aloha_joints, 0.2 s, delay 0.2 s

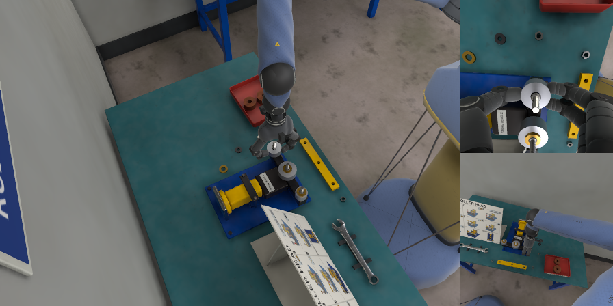R joints 110 43 -125 123 -65 0 -19, 626 -242 75, 0 0 -100, -100 -6 0, 38, tips 0 -34 160, 15 27 160, -15 25 160. Torso joints 750. Base. Camera 909 352 1182, -11 -50 -86, -93 35 -8
[1.914, 0.759, -2.186, 2.142, -1.126, 0.007, -0.325, 0.25, 0.000, -0.034, 0.160, 0.015, 0.027, 0.160, -0.015, 0.025, 0.160, 0.750, 0.000, 0.000, 0.000]

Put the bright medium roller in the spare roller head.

[1.918, 0.759, -2.184, 2.143, -1.129, 0.011, -0.324, 0.35, 0.000, -0.040, 0.162, 0.015, 0.037, 0.163, -0.015, 0.037, 0.163, 0.750, 0.000, 0.000, 0.000]
